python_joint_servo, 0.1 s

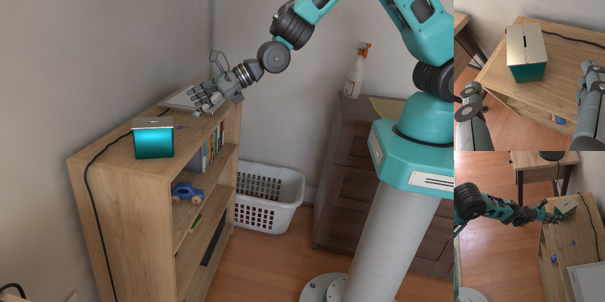R joints -18 40 110 -5 -27 84, 629 225 386, 77 34 -54, 40 -91 0, 106, tips 0 -64 122, 19 62 123, 0 62 123, -19 63 123. Camera 362 898 638, 23 -85 -47, -96 -28 4
arm.servo_j([-0.314, 0.697, 1.924, -0.092, -0.471, 1.469])
arm.gripper.move(0.106)
arm.move_thumb(0.000, -0.064, 0.122)
arm.move_index(0.019, 0.062, 0.123)
arm.move_middle(0.000, 0.062, 0.123)
arm.move_ring(-0.019, 0.063, 0.123)

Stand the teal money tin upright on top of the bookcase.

finish()
